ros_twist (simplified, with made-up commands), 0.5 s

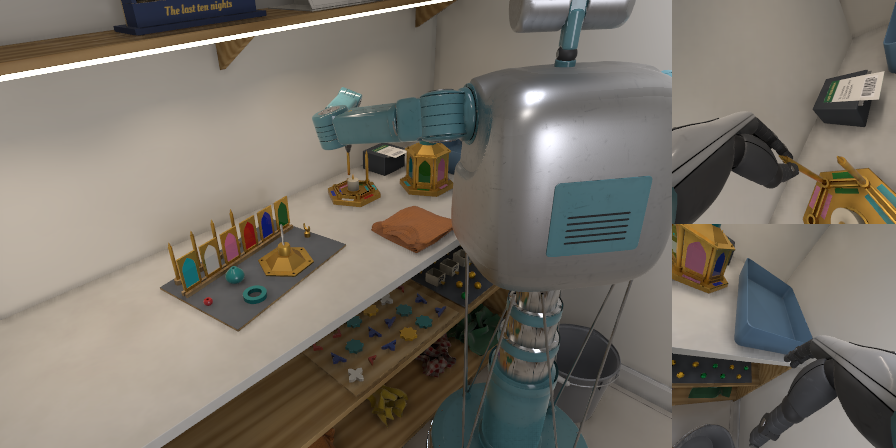R 399 -253 142, 0 0 -100, 100 0 0, 96, tips 15 -12 123, 21 106 124, 4 106 125. L 652 385 152, 6 0 -100, -99 -14 -6, 0, tips 16 -37 124, 17 -57 125, 6 -45 62. Base. Camera -878 512 733, 87 -4 -50, -8 -100 -6

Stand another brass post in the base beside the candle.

right_twist: {linear: {x: 0.000, y: 0.000, z: 0.000}, angular: {x: 0.00, y: 0.00, z: 0.00}}
right_gripper: {position: 0.096}
right_thumb: {thumb_x: 0.000, thumb_y: 0.000, thumb_z: 0.000}
right_index: {index_x: 0.000, index_y: 0.000, index_z: 0.000}
right_middle: {middle_x: 0.000, middle_y: 0.000, middle_z: 0.000}
left_twist: {linear: {x: 0.001, y: 0.000, z: -0.008}, angular: {x: 0.00, y: 0.00, z: 0.00}}
left_gripper: {position: 0.001}
left_thumb: {thumb_x: 0.000, thumb_y: 0.000, thumb_z: 0.000}
left_index: {index_x: 0.000, index_y: 0.000, index_z: 0.000}
left_middle: {middle_x: 0.000, middle_y: 0.000, middle_z: 0.000}
cmd_vel: {linear: {x: 0.000, y: 0.000}, angular: {z: 0.000}}
